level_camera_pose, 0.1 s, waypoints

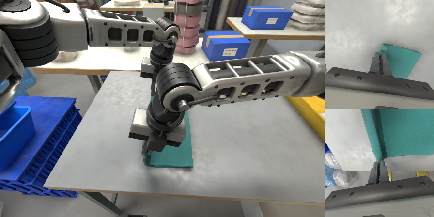R -40 336 179, -30 95 1, 95 30 -4, 4. L -29 333 405, -18 98 1, 98 18 -4, 6. Base. Head 3 46. Camera 1163, 0 72 70, 100 0 0
R490584295470595501595530496004 L493583351482598501598518496006 B500500500 E500500

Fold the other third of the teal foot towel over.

R498585295466594501594534496000 L501584351481598501598519496007 E499500
